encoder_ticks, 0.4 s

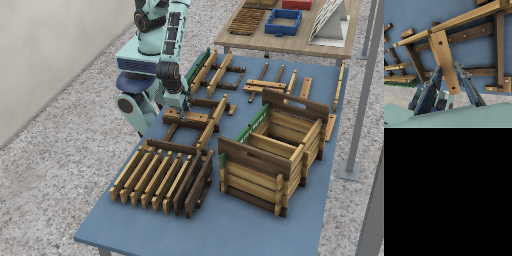R joints 29 45 -39 102 39 70 -88, 296 -310 906, 0 40 -92, 1 -92 -40, 33. Torso joints 373. Base. Camera 898 -1630 1944, -32 73 -61, 93 35 -7
2375,2558,1605,3214,2493,2841,1049,33,373,0,0,2048

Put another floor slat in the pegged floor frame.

2400,2596,1632,3207,2517,2818,1027,1,373,0,0,2048
